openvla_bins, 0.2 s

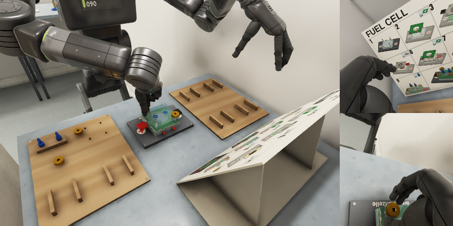R -80 -16 620, -2 76 65, -4 -65 76, 28, tips 15 26 124, 23 68 126, 7 68 125, -10 40 66, -22 38 59. L 235 -145 515, -3 77 64, -80 -40 44, 96, tips 15 12 123, 21 -106 124, 4 -106 125, -13 -107 122, -28 -105 102. Base. Camera 446, 3 -77 -64

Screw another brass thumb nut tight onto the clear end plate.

129 127 128 129 91 97 73 128 128 128 128 128 128 128 128 128 128 128 128 128 128 128 129 128 128 128 128 128 255 128 128 128 128 128 128 128 128 128 128 128 128 128 128 128 128 128 128
